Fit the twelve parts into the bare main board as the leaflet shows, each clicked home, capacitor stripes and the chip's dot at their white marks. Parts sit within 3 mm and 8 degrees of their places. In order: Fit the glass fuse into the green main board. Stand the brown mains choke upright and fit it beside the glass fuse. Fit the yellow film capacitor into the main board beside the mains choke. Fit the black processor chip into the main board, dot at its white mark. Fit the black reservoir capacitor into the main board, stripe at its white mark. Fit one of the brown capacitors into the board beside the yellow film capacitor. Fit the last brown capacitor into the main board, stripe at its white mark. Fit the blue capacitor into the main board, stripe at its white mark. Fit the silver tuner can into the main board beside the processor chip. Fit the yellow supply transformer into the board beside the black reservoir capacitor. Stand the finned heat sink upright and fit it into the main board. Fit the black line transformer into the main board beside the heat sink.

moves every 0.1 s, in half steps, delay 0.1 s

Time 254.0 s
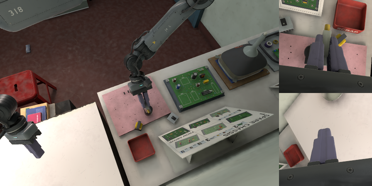C564 R409678270527580447407536507000e306610302 L510705328525575439408500461013e552601389

L602500536e515478620
L602500538498502499500e505480611
L602500538e498480599
L602500536500502500500e495478579
L602500536
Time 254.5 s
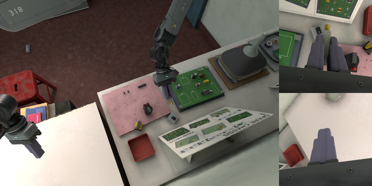C564 R408678270527580447407536507000e306610302 L538705338525575438407500463013e555595420

L602500536
L602498536500502500500
L602498536
L602500536
L600500536
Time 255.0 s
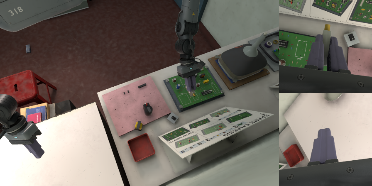C564 R408678270527580447407536507000e306610302 L567705348523575438407499464013e554589432

L600500536501502498500
L602500536
L600502536e504504485
L596516535500502500500
L591532531
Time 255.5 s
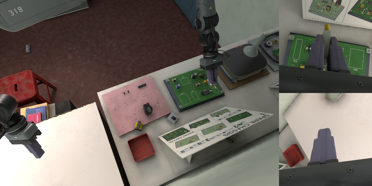C564 R408678270527580447407536507000e306610302 L595706358523575438406500465013e554588432

L562560523
L528582510
L503574503
L498550501
L501526502
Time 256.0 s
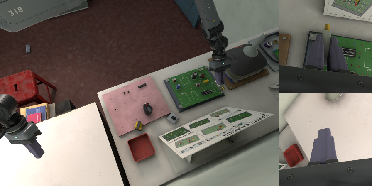C564 R408678270527580447407536507000e306610302 L609721363522575437406499467013e551607419

L500516500
hold
L500504500
hold
hold
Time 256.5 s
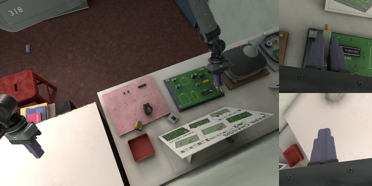C564 R408678270527580447407536507000e306610302 L609726363522575437406500466013e548612417

hold
hold
L500502500
L499502498500502500500
L499506498
L500508500
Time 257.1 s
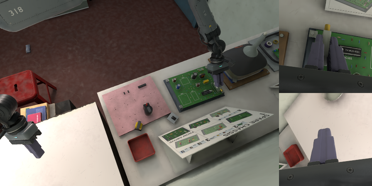C564 R408678270527580447407536507000e306610302 L609726363522575437406500467013e548613416

L499510502
L499508502
L500506500
hold
hold
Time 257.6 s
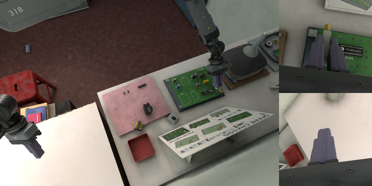C564 R408678270527580447407536507000e306610302 L609728363522575437406500467013e546616415

L498504501
L494510500
L491514502
L489516501
L489518501
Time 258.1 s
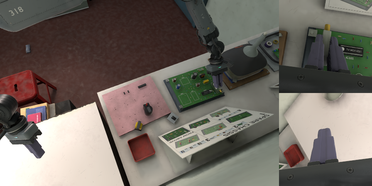C564 R409678270527580447407536507000e306610302 L609728363522574437406500467013e546617415

L491514502
L493510502
L496506501
hold
hold
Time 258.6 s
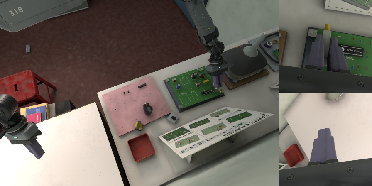C564 R409678270527580447407536507000e306610302 L609728363522574437406500467013e546617415

hold
L496504501
L496502501502500501513
hold
hold
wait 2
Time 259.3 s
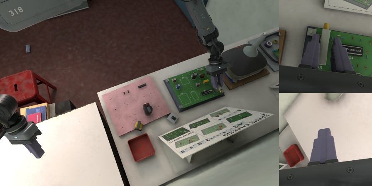C564 R408678270527580447407536507000e306610302 L608729363522575437406500467026e546616415

hold
R503504503 L502496501
R515518514504496501500 L502474501
R529534529505494504500 L499450498500498500503
R543550541507492504500 L480440488500494500500
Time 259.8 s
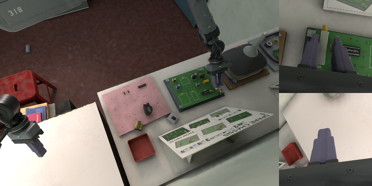C564 R410681272527581449406535505000e307612303 L608725363522575437406500467026e548613417

R547560548511490507500 L452446477502488501506
R550564551511488507500 L425466465501482502500
R556566555511486507500 L411486455501478502510
R556562559508484508500 L405498453499476502500e502488501
R560556562506482508500 L405500451500476500504e502500486
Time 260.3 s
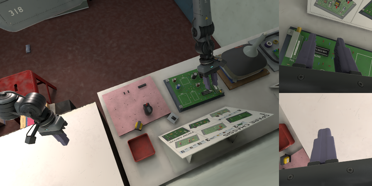C564 R425698286527588460404529498000e320629307 L591715354532576443412500452036e554595426

R565548565504480507500 L407500452502476501500e501510480
R566540568504478507500 L407502454501476502503e499520475
R568532570504476507500 L406502456499476502500e497526464
R570528571503474505500 L406502456500476500504
R570526571501474504500 L407500454502476501500
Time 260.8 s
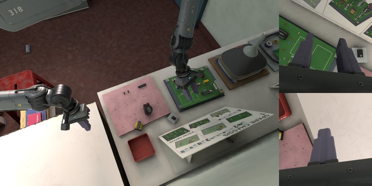C564 R443710305528591469405522478000e339641306 L565715342543576452426500433046e554598420

R570522571498472506500 L407500454502476501503
R571516573496470507500 L407500454500476500500
R571512573494468509500 L406500456500476500504
R571506573492466508500 L406500456502476501500
R571500573488464505500 L406502456501476502503
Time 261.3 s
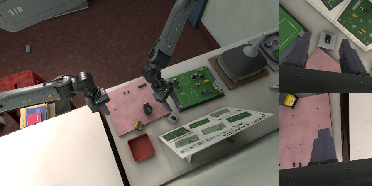C564 R463715325530592473414514451000e362647306 L539715329553577464443500418053e549611406

R571498573486462505500 L404502455499474502500
R500500500500500500500 L500500500500500500504
hold
hold
hold
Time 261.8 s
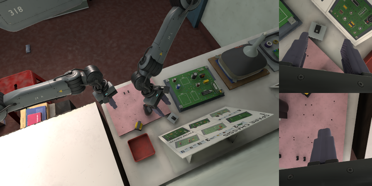C564 R470715331532591473420511441000e373647305 L531715325555577468449500414060e544618401

hold
R499502502
R501512519492498498500 L500492500
R503526536483494495500 L496484499
R505536549477492494500 L494478498502498501500
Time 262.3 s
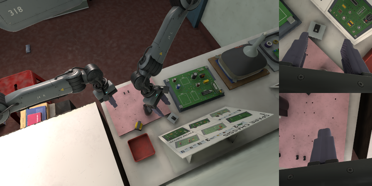C564 R469717334533590470420509440000e376647304 L530714325555577468449500414060e544618402

R505544559473492493500 L489476495501496502500
R501550558474494491500 L461480483502490507500
R501552550478494490500 L430488468505484512500
R498542529485496494500 L413498462506478514500
R497530512 L413506462508476515497
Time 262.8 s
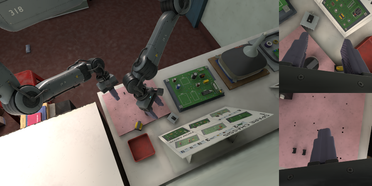C564 R471730348542577453425501434000e403642309 L519709320552582475458500409060e537628405

R499520504 L417518461506478514500
R499512502 L423534464505482514500
L451554476502488509500
L478570490501494504497
R502500501 L497558497499498502497
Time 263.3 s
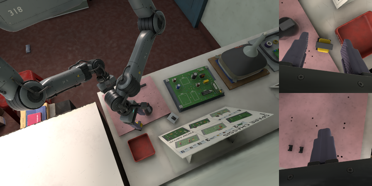C564 R470734349543577452425500434000e404643314 L501719312546588488474501404060e514645396

L500536500498500501497
L500520500
L502512501
L500506500
hold
